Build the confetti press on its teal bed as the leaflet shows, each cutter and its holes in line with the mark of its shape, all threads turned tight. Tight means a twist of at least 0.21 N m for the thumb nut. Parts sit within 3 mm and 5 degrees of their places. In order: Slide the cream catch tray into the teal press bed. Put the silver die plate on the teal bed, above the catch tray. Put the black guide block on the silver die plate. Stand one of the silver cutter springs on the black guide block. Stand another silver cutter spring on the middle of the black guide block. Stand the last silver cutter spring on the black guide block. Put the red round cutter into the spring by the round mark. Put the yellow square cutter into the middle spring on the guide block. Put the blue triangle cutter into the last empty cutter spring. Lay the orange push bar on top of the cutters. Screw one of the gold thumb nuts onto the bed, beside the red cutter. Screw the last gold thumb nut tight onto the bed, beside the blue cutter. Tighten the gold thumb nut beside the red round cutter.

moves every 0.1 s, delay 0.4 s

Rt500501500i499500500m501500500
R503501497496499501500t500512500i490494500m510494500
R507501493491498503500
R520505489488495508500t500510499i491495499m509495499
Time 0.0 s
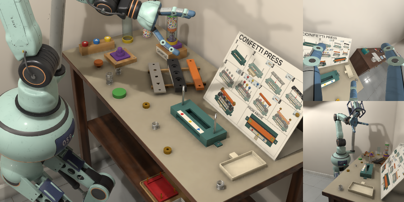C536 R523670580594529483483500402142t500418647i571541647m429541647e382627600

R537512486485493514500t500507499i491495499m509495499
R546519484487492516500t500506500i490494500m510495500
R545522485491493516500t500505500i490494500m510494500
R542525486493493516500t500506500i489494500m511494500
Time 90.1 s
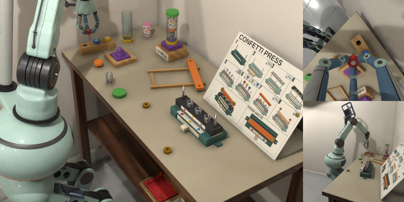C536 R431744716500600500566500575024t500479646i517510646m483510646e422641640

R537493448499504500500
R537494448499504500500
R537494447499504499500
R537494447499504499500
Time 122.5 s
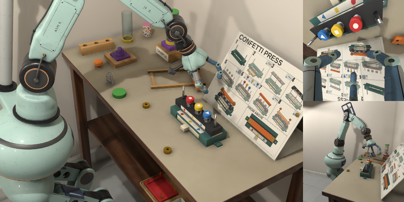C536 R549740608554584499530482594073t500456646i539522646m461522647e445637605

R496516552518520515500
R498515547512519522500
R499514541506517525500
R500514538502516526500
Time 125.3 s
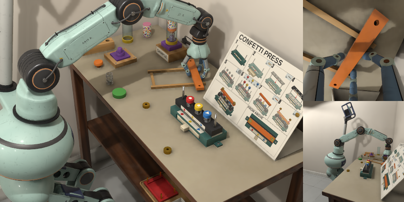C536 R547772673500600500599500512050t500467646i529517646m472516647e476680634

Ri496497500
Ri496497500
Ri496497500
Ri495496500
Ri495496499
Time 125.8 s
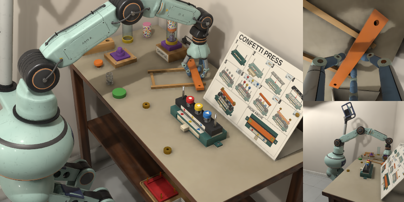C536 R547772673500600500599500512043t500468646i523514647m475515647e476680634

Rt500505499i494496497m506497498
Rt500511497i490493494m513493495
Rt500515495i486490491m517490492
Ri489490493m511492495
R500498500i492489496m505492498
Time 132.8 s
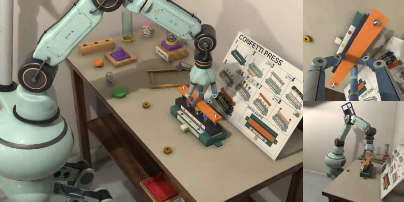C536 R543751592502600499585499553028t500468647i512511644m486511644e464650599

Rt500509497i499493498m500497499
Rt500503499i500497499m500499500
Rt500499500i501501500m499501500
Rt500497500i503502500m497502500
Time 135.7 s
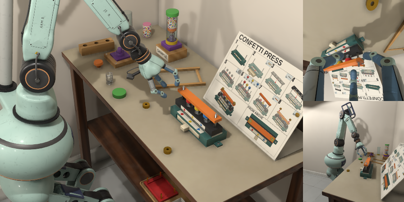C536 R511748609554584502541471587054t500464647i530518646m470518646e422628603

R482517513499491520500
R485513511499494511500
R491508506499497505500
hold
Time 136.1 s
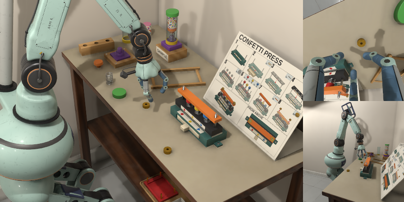C536 R499760617515599500525496597054t500464647i530518646m470518646e432632606

R500500500
hold
R500502500t500506499i496498500m504498500
R500510500
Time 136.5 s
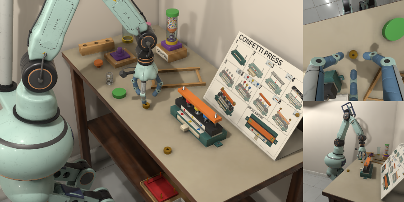C536 R493765621500600499518501598054t500464647i530518646m470518646e439635609

R501518500t500506500i496498500m504497500
R501520500t500504500i496498500m504497500
R500518500t500504500i496498500
R500512500t500505500i496498500m504498500
R500506500t500505500i496498500m504498500
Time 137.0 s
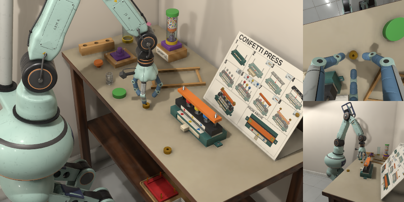C536 R493767621500600500518500598048t500469646i528516646m473516646e441636609

Rt500505500i496498500m504498500
Rt500505500i496498500m504498500
Rt500505500i496497500m504498500
Rt500505500i496497500m504498500
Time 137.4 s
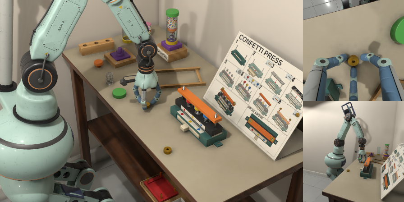C536 R493774621500600500518500598037t500474646i523514646m477513646e446639611

Rt500505500i496497500m504498500
Rt500501499i498499499m502499499
Rt500504498i494496497m506496497
R500501500t500507496i490494495m510494495
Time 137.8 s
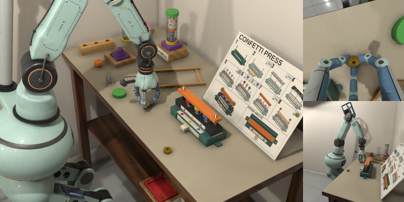C536 R493775621500600500518500598026t500481647i519511646m481511646e447639611

Rt500509496i489494495m510493495
Rm510494495
R500498500i490495495
R500489500501498500500
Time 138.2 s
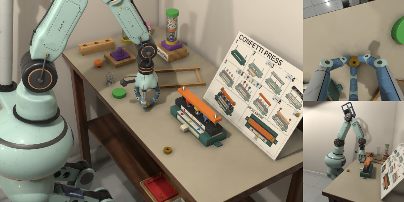C536 R493775621500600500518500598023t500482647i518510646m483510646e447639611

R502478499501493500500
R509465498500481500500
R517457498500468500500
R521457497500461500500
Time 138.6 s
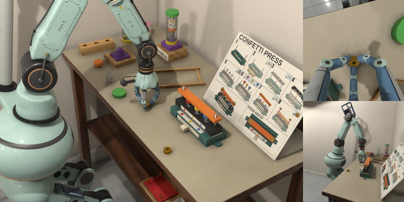C536 R493774621500600500518500598022t500483646i517510646m483510646e447639611

R522461496500458500500
R524465496500458500500
R526468496500457500500
R531471495500457500500
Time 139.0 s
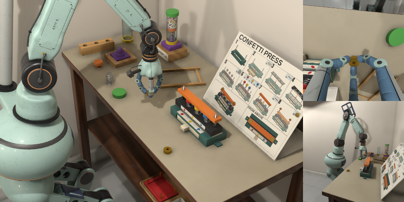C536 R498758620500600500482500598022t500483646i517510646m483510646e439635608

R535477494500458500500
R539488494500461500500
R537500494500467499500
R526511496500477499500
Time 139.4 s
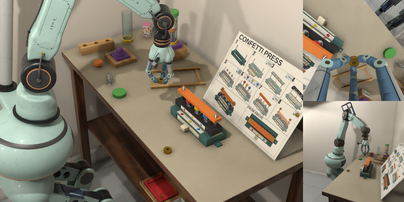C536 R507744618500600500432500574022t500483646i517510646m483510646e436633606

R514516498500486499500
R505511499500494499500
hold
R500500500
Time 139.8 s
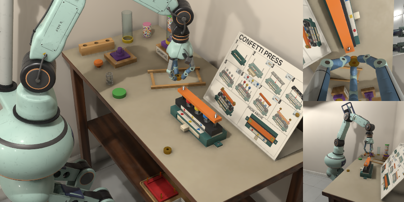C536 R525739615500600500402500521022t500483646i517510646m483510646e446638606

hold
hold
R501500498
R502500496501500500500
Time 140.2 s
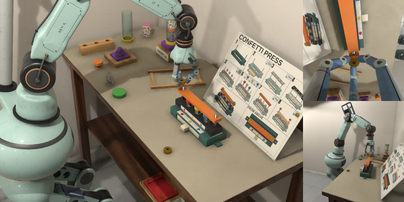C536 R527743615500600500401500512022t500483646i517510646m483510646e450641606

R503500495
R503500495
R502500495
R502501497
R501502498
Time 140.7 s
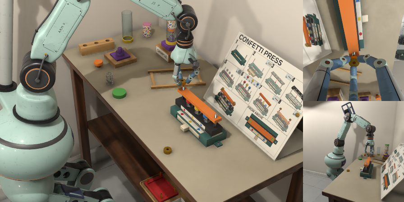C536 R527743614501600501401500512022t500483646i517510646m483510646e450641606

R500502499
R500502500
R500503500
R500504500
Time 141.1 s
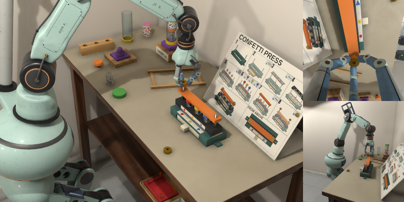C536 R529743612500600501401500512022t500483646i517510646m483510646e451641605

R500504500
R500505500
R500505500
R500505500
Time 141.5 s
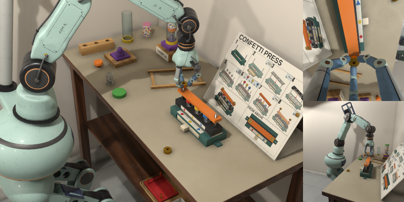C536 R529744612500600501401500513022t500483646i517510646m483510646e452641605

R500504500
R500500500
hold
hold
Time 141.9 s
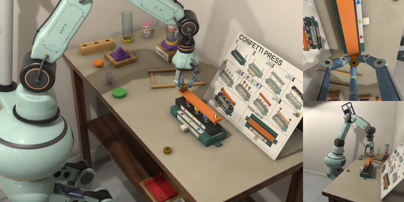C536 R529746612500600501401500513022t500483646i517510646m483510646e453642605

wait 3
R500500500500523500500
R500501500501547500500t500510496i488493494m514492493
R499501500501555500500t500510495i486493493m514491492
R499500500501556501500i486494493
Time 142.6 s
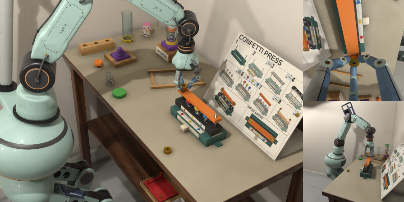C536 R529747612501600501401500513022t500483646i517510646m483510646e453642605

R499501500500556501500
R499501500500556501500
R499500500501557501500
R499500500501556500500
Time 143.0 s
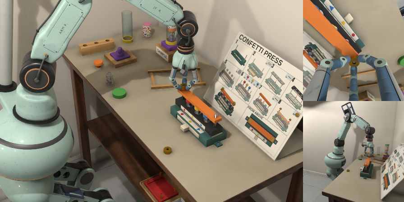C536 R528747611501600502429500571021t500483646i517509646m484510646e452642605

R499500501500555500500
R499500501500555501500
R500500501501555501500
R500500501501556500500
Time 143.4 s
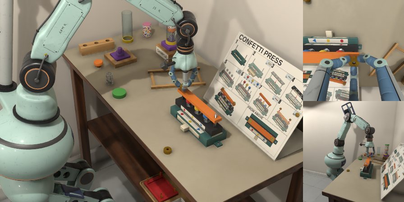C536 R528747611501600502496498600021t500483646i517509646m484510646e452642605

R500500501501556500500
R500500502501556501500
R500500502501557501500
R500500501500556500500i486495494m514491492
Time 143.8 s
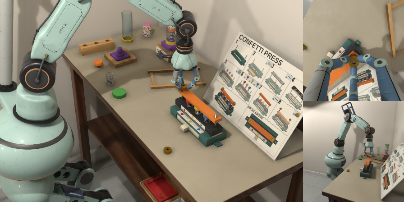C536 R528747612502600501571498570021t500483646i517509646m483510646e452641605

R501500501500557500500
R501500501501557500500
R501500501501555500500
R501500501501555501500
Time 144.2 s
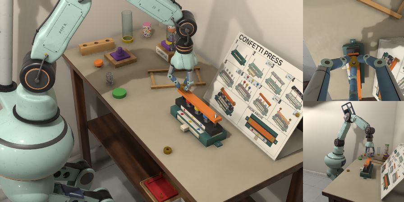C536 R528747612502600501598498483021t500483646i517509646m483510646e452641606

R501500501501556501500
R501500500500557500500
R501500500500556500500
R501500500501556501500
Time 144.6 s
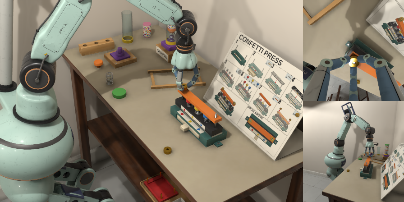C536 R528747612502600500561499421021t500483646i516510646m483510646e452641606

R501500500501556501500
R501500500500556500500
R501500499500556500500
R500500499500552501500
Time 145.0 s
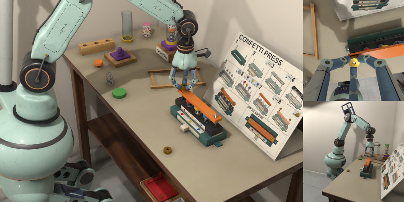C536 R528747612501600500470500405021t500483646i516510646m483510646e452642606

R500500500500533501500
R500500500500512500500
hold
hold
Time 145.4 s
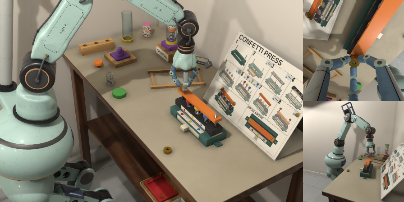C536 R529747612501600501414501449021t500483646i516510646m483510646e453642606

R499501500500499500500t500507497i490496495m511493494
R498502501500494500500t500503499i496498498m504497498
R498502501500475500500t500499500i501501500m499501500
R499501500500455499500t500497500i503502500m497502500
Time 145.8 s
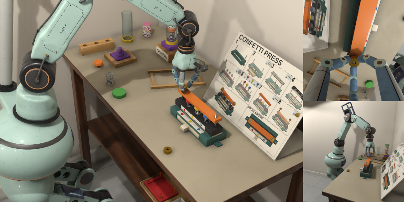C536 R529747612501600501403501477021t500483646i517510646m483510646e453642606

R499501500500446499500t500496499i504503500m496503500
R499501500500445499500t500493500i505503501m495504501
R500500500500444499500i503501501m497502501
R500500500499444499500
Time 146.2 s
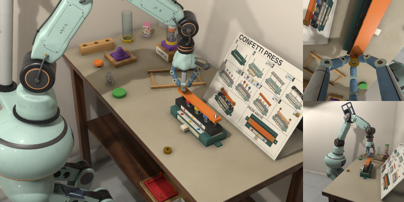C536 R528747612501600501408501461023t500482646i517510646m482510646e453642606

R500500500499445500500i501500500
R500500500500444500500
R500500500500444500500
R500500500500445499500
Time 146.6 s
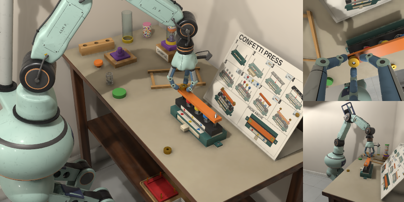C536 R528747612502600501477501403036t500474646i522513647m477513647e452642606

R500500500500445499500
R500500500499444500500
R500500500499445500500
R500500500500444499500
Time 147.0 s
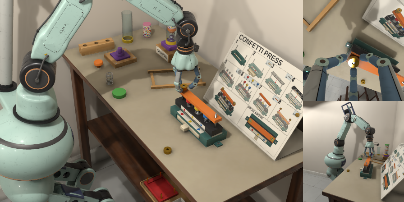C536 R528747612501600501557500418037t500474646i523513647m477513647e452642606

R500500500500444499500
R500500500499444500500
R500500500499444500500
R500500500500445500500
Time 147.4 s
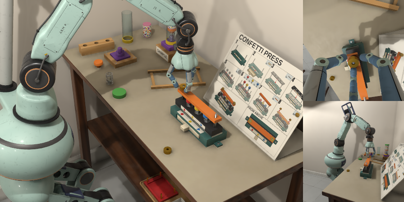C536 R528748612501600501599499488037t500473646i523513647m477513647e452642606

R500500500500445499500
R500500500500443499500
R500500500499444499500
R501500500499445499500
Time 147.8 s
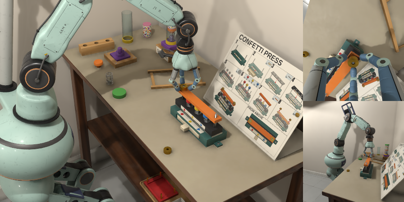C536 R528748612501600501581499559037t500473646i523513647m477513647e452642606

R500500500499445500500
R500500500499444500500
R500500500500444499500
R500500500500445499500
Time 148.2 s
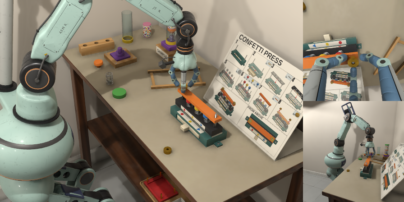C536 R528748612502600501510499599037t500473646i523513647m477513647e452642606

R500500500499444500500
R500500500499448500500
R500500500500468500500
R499500500500488500500
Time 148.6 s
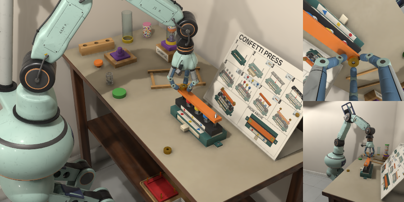C536 R528748612502600501425500566037t500473646i523513647m477513647e452642606

hold
R500500500
Rt500504500i496498500m504497500
hold
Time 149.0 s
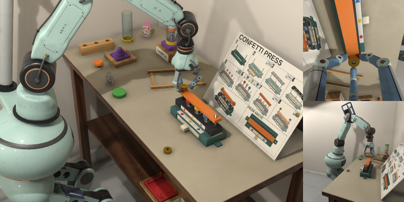C536 R528747612501600501401501512037t500473646i523513647m477513647e453642606

R500500500500501500500t500504500i496498500m505497500
R500500500500502500500t500504500i496497500m505497500
R500500500500504500500t500504500i496497500m505498500
R500500500500509500500t500504500i496497500m505497500
R500500500500517500500t500502499i497498498m504498498
